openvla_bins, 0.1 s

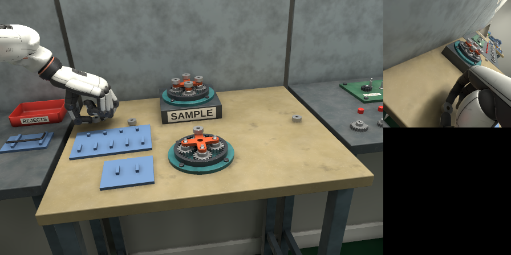R -276 -13 975, 8 88 48, 95 -21 23, 7, tips 24 45 154, 25 85 155, 9 61 100, -14 57 89, -30 56 80. Base. Camera 1289, -6 -88 -47

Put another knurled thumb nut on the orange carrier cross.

138 128 119 127 118 122 0 128 128 128 128 128 128 128 128 128 128 129 127 128 128 128 128 128 128
